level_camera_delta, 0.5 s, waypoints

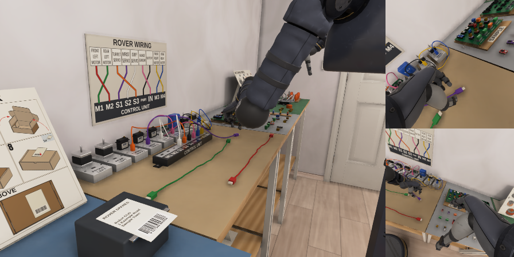R 492 45 1247, -19 94 -28, -84 0 55, 96, tips 15 -12 123, 21 106 124, 4 106 125, -13 107 122, -28 104 102. L 201 281 1132, 13 99 10, 63 0 -77, 15, tips 15 -26 124, 15 -69 125, 6 -43 74, -10 -40 66, -21 -40 59. Base. Camera 335, 0 25 97, 100 -2 0

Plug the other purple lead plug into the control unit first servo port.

R500500500r500500500 L498528507541499451501t499500499i500500500m500500500r500500500l500500500 B500500500
